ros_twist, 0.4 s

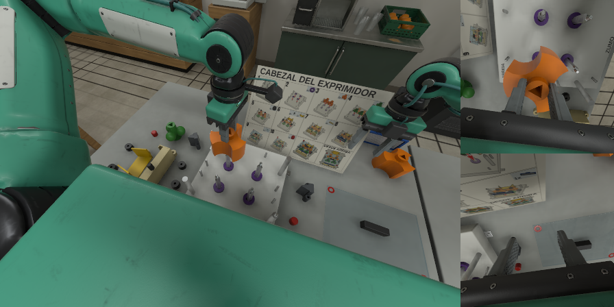R 512 -277 987, -17 2 -98, -7 -100 -1, 60. L 386 114 1056, 0 0 -100, -99 16 0, 33. Base. Camera 121 21 1387, 51 17 -84, 32 -95 0

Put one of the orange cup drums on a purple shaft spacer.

right_twist: {linear: {x: 0.098, y: -0.209, z: -0.060}, angular: {x: -0.04, y: -0.17, z: -0.31}}
right_gripper: {position: 0.060}
left_twist: {linear: {x: -0.004, y: -0.002, z: -0.014}, angular: {x: 0.00, y: 0.00, z: 0.00}}
left_gripper: {position: 0.000}
cmd_vel: {linear: {x: 0.000, y: 0.000}, angular: {z: 0.000}}
